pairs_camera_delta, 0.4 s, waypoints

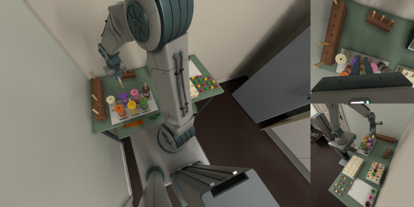R -235 -165 669, -14 33 93, 75 -58 32, 13. Base. Camera 733, 0 -48 -88

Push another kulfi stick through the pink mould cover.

position x=+70 y=+19 z=-13 rotation rx=-0.6 ry=+1.6 rz=+1.7 grip=-5 | base forward=+0 left=+0 turn_left=+0.0
